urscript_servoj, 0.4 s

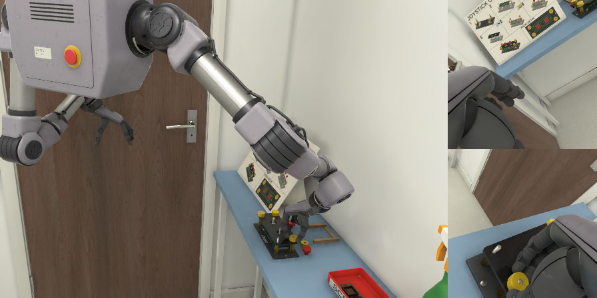R joints -18 54 81 97 -63 -92, 282 -507 864, -1 0 -100, 40 92 -1, 18, tips 15 30 124, 22 63 125, 5 63 125, -11 40 65, -27 38 59. L joints -17 -2 139 25 -94 -39, 320 190 1019, 0 0 -100, -70 72 0, 96, tips 15 12 123, 26 -105 124, 5 -106 125, -16 -106 122, -40 -102 103. Torso joints 615. Base. Camera -721 -684 1484, 87 37 -34, 41 -91 6
servoj([-0.3114, 0.9344, 1.4127, 1.6859, -1.0953, -1.6014]) # right
rq_move(207) # right
set_thumb([0.015, 0.030, 0.124]) # right
set_index([0.022, 0.063, 0.125]) # right
set_middle([0.005, 0.063, 0.125]) # right
set_ring([-0.011, 0.040, 0.065]) # right
set_little([-0.027, 0.038, 0.059]) # right
servoj([-0.3028, -0.0264, 2.4296, 0.4333, -1.6444, -0.6722]) # left
rq_move(0) # left
set_thumb([0.015, 0.012, 0.123]) # left
set_index([0.026, -0.105, 0.124]) # left
set_middle([0.005, -0.106, 0.125]) # left
set_ring([-0.016, -0.106, 0.122]) # left
set_little([-0.040, -0.102, 0.103]) # left
set_torso([0.615])
set_base([0.000, 0.000, 0.0000])

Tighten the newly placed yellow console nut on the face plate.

servoj([-0.6054, 1.0030, 1.6484, 1.5328, -0.4895, -0.8715]) # right
rq_move(250) # right
set_thumb([0.016, 0.046, 0.119]) # right
set_index([0.021, 0.053, 0.122]) # right
set_middle([0.005, 0.054, 0.121]) # right
set_ring([-0.011, 0.040, 0.060]) # right
set_little([-0.027, 0.038, 0.055]) # right
servoj([-0.3040, -0.0316, 2.4303, 0.4292, -1.6458, -0.6761]) # left
set_base([0.000, 0.000, 0.0001])
